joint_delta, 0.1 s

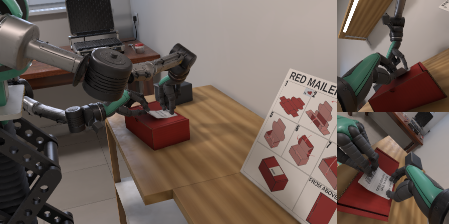R joints 65 21 -72 69 95 -64 -59, 507 15 89, 0 1 -100, -10 100 1, 30, tips 15 24 124, 23 68 125, 6 69 125, -10 40 66, -21 39 60. L joints 0 9 -57 100 -92 -70 91, 420 0 104, 81 19 -56, -55 -13 -83, 0, tips 15 -43 123, 24 -53 125, 6 -55 125, -10 -43 56, -22 -42 51. Torso joints 305. Base. Camera 178 -1133 543, 25 90 -36, 95 -30 -8

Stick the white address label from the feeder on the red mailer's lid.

R495491499488497505494499t500501500i500500500m500500500r499500500l500500500 L501500501499502501500501t500491497i498506498m500505497r500501500l501500501 B500500500
